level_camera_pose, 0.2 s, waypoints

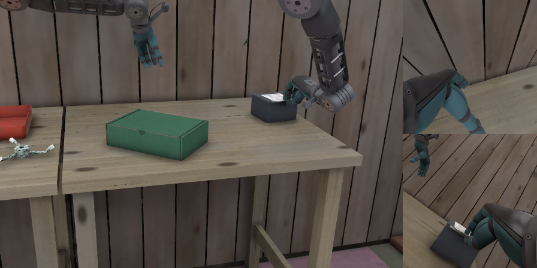R 294 373 1385, -28 70 66, -27 -71 64, 2, tips 15 38 123, 21 54 126, 4 56 125, -13 52 122. L -142 279 1459, 37 93 -2, 34 -16 -93, 96, tips 15 12 123, 21 -106 124, 4 -106 125, -12 -107 122. Base. Camera 458, 1 34 94, 100 -3 0
R573593596472570566473429564002t500500500i500500500m500500500r500500500 L465570615537593498534484407096t500500500i500500500m500500500r500500500 B500500500

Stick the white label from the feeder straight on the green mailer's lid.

R573589598472570565473429565000t501506498i500494498m500499500r500497499 Lm500501501r500501500
